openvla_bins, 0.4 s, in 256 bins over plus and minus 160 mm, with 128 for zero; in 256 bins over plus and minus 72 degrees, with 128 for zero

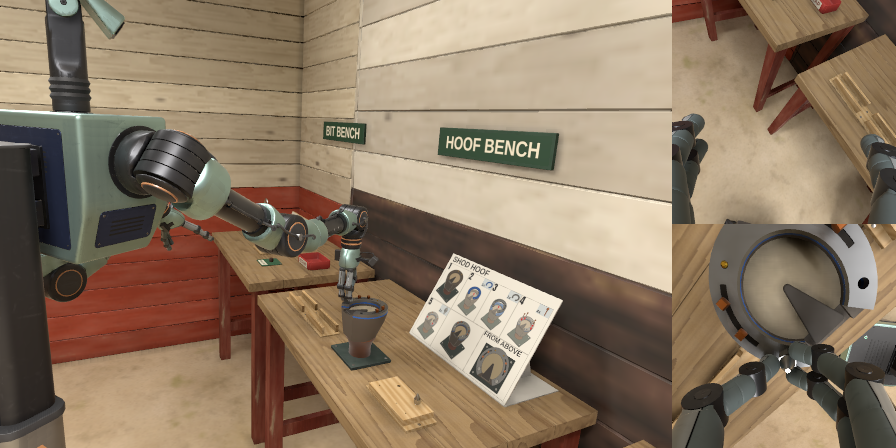R 35 209 1328, -5 97 22, -33 19 -92, 6, tips 0 -12 146, 12 12 147, -12 9 147. L -472 54 1444, 29 61 74, 96 -15 -25, 126, tips 0 75 145, 12 -74 147, -12 -74 147. Base. Camera 675, 4 -97 -22

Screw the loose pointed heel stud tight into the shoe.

127 127 127 131 60 112 36 128 124 128 128 131 128 128 135 128 128 128 128 128 128 128 255 128 128 128 128 128 128 128 128 128 128 128 128
